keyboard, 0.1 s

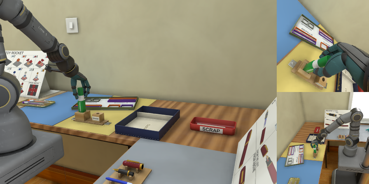R -254 263 1006, 0 100 0, 51 0 86, 32, tips 13 17 105, 17 61 106, 3 61 105. Base. Camera 1117, -1 25 97, 100 4 0

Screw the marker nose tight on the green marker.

> d1 f1 q5 x1
